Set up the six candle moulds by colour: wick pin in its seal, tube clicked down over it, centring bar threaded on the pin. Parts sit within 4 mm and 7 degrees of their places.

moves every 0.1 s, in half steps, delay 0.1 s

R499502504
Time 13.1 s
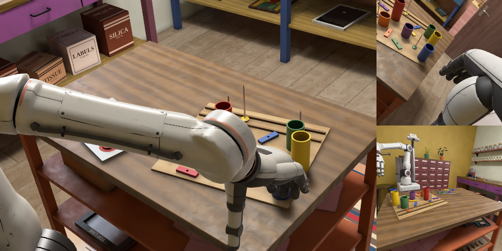C535 R515675425500600501557499582136t521485675i530648677m506649678r482650673l460647646e399593407

Ri499500500m500497500
Ri497500500m500473498r500485502l500497502
Ri494500500m501438479r501441491l502469509
Ri493500499m502423446r502416458l509424494
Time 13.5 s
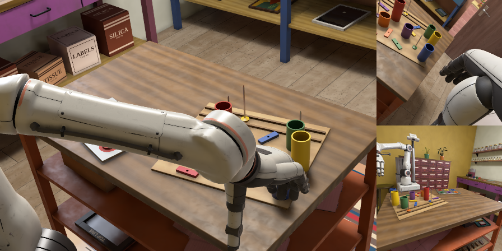C535 R515676425500600501558499582127t521485675i527648677m506617674r482627674l461638650e399593407

Rm503444439r503429424l511414454
Rm502477457r501468434l507445436
Rr501494465l501486451
Rm500499491l499502478
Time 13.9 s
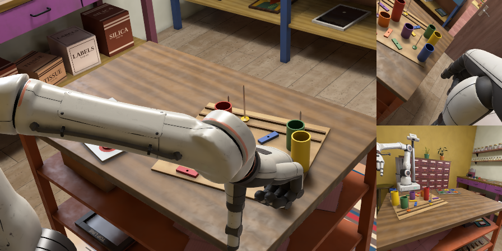C535 R515675425500600501558499582097t521484675i522643678m509562613r485557599l470553599e398593407

Ri499501500m500500493r501500497l501501492
R506500511500502500500t500506501i500496500l501500495
R512498520500504500500t500511501i500490500
R526494540500508500500t500513501i500488500
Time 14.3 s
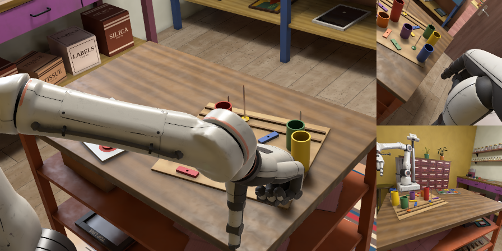C535 R516675427500600501559499581088t522490676i522638678m509562606r486557594l469555585e399593407

R542490561500514498500t500513500i500489500
R554486579500518498500t500513500i500488500
R556484591502520498500t500513500i500488500
R553482598503522495500t500513500i500489500
